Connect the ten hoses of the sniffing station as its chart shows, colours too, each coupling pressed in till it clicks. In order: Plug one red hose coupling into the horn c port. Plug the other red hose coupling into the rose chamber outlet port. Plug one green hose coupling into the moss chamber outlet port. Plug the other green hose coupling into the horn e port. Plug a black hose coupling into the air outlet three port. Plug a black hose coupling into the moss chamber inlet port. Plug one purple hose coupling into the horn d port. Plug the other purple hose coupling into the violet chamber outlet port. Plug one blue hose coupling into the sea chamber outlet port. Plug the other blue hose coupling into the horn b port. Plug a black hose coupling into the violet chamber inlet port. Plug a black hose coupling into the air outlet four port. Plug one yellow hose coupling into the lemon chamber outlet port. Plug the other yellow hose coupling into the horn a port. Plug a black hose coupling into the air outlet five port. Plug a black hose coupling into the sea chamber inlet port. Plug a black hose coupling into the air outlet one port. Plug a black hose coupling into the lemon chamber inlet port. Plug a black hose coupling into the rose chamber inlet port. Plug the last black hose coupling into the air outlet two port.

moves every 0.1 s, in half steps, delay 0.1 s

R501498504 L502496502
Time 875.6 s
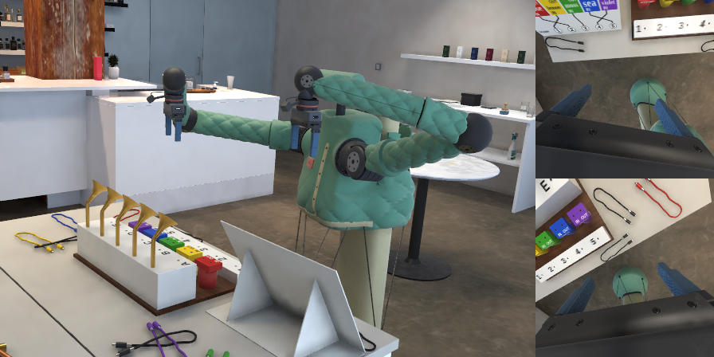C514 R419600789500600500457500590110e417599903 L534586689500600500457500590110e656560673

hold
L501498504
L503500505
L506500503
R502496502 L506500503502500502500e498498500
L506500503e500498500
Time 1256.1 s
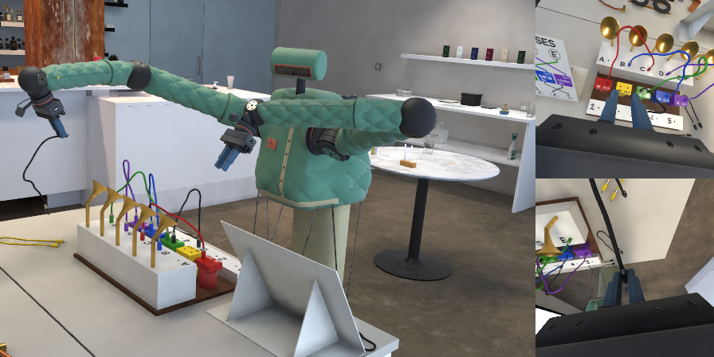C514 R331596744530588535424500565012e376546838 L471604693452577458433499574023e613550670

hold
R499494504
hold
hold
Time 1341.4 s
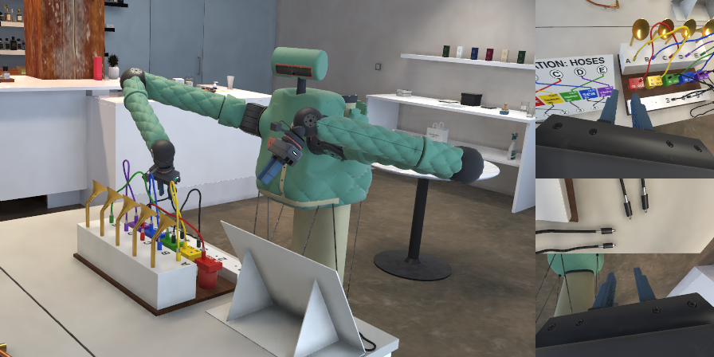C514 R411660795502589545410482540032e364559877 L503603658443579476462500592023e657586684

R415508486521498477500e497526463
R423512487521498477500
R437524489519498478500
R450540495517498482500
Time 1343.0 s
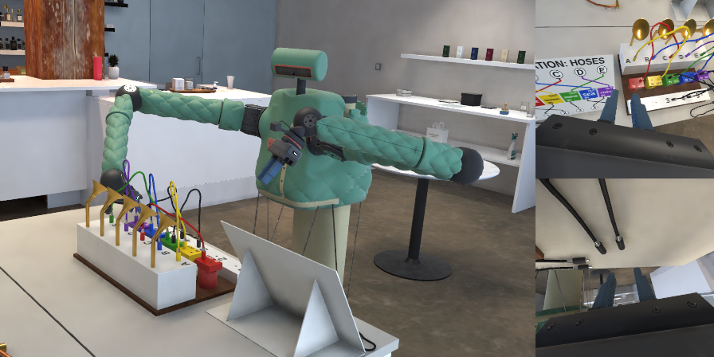C514 R385675791525571566406500535032e362575866 L503603658443579476462500592023e657587684

R498542502
R498548502e500532474
R498544502e502524472
R497534504e501524478
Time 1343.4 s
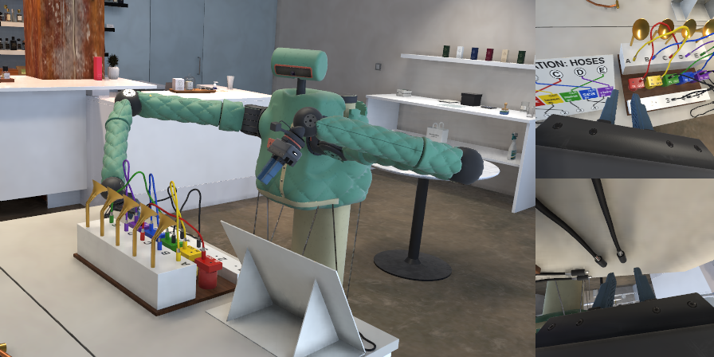C514 R385684791525570567406500535032e362579864 L503603658443579476462500592023e657586684

R499526504e500526484
R500514502e502514484
R502512502e502512484 Le489496494
hold
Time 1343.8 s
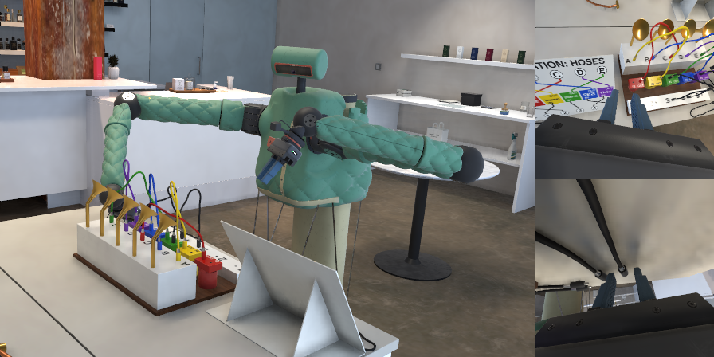C514 R384689791525570566406500535032e362582862 L503603658443579476462500592023e658586684

hold
hold
R499498504500498500468
hold
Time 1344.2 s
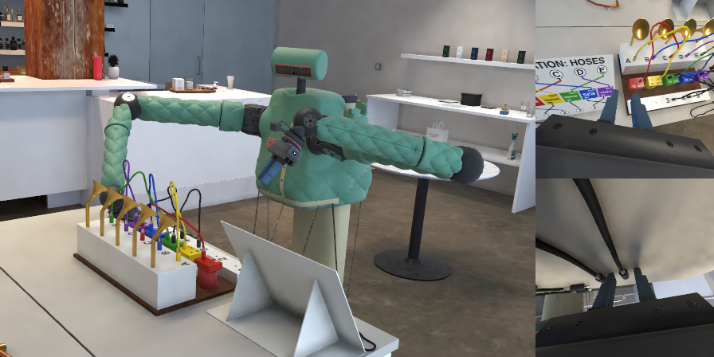C514 R384690791525571566406500535032e362583862 L503603658443579476462500592023e658586684

hold
hold
hold
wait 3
R502492502 L497494508
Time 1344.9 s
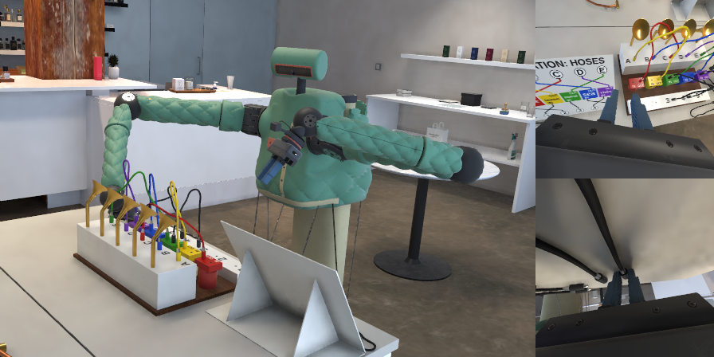C514 R384690791524570567406500534012e362582861 L503603658443579476462500592023e658586684

R502486502 L494490511
R500478502 L489482521
R500472502498500500500 L484476528500500500527
R500460502496500501500 L476470539
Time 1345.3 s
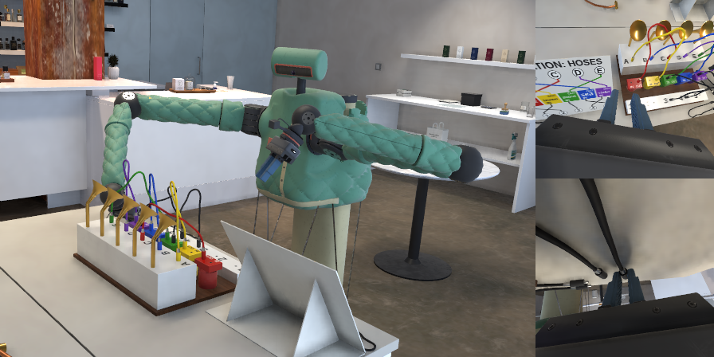C514 R384687791524571567406500534012e362581862 L502601660443579476462500592023e656585684

R500450502494498503500 L471464546500502500500
R498444502489496505500e502466516 L466458556
R498438500487496506500 L461452565e451448475
R498428500483496508500 L455448575500502500500
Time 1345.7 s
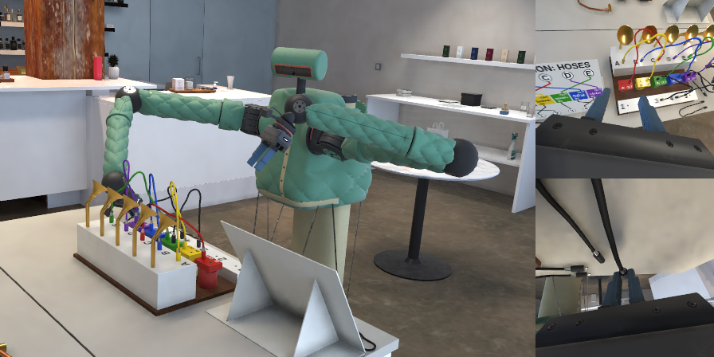C514 R384678791521575563405500532012e362576867 L495594670443579477462500593050e651580680

R498420500479494507500 L450444580
R496418499475492509500 L446452585500502502500
R496418497472490512500e505460549 L445456587500502502500
R497420495470490514500e507458549 L445462589
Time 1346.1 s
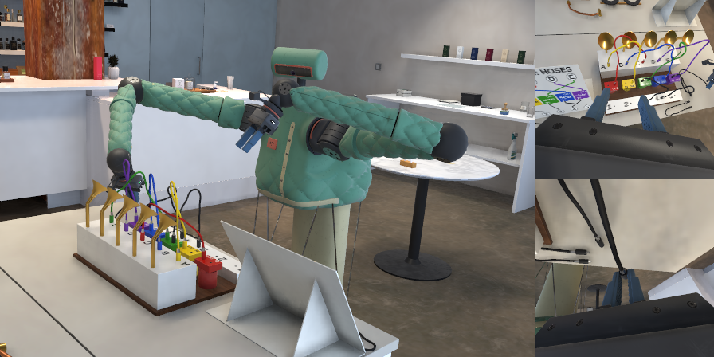C514 R383662790514585551404499528012e362567877 L485584686442578477463500593050e640568676

R497422494470488514500e507466549 L443466589500502500500
R497422495470488514500e509472554 L443476591500504500500
R497420495468488514500e510472556 L441482593e407432487
R501420494468488516500 L440488595500502502500e402432490
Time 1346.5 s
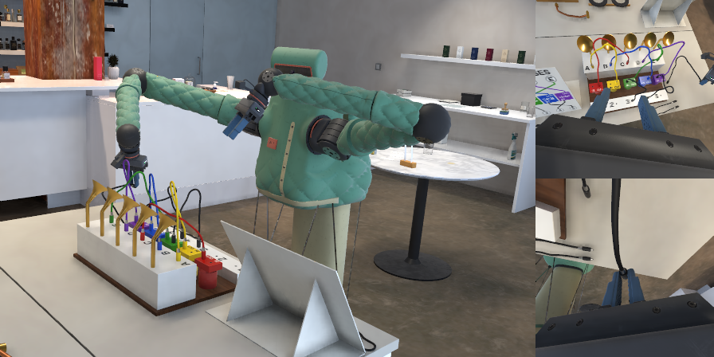C514 R383647789501595532402494521012e364559890 L473579703442578478465500594050e624554672

R505420493468488516500 L440494597500502502500e396432494
R509422491468488516500 L440504599e389438497
R511426491470488516500 L440514597500502502500e385444500
R516426490470488516500 L443524591500504502500e385454502
